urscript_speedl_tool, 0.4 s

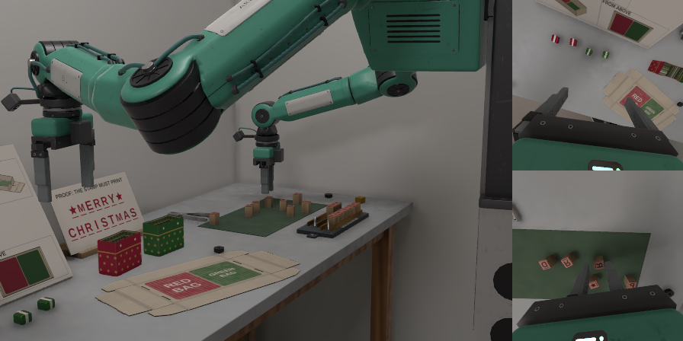R 29 428 1952, 0 100 0, 31 0 95, 31. L -321 252 1169, 0 100 0, 35 0 94, 110. Base. Camera 486, 0 19 98, 100 1 0

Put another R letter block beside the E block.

speedl(in_tool([0.001, 0.004, 0.006, 0.00, 0.00, 0.00]), a=5) # right
rq_move(184) # right
speedl(in_tool([0.000, 0.000, 0.000, 0.00, 0.00, 0.00]), a=5) # left
rq_move(0) # left
set_base([0.000, 0.000, 0.000])
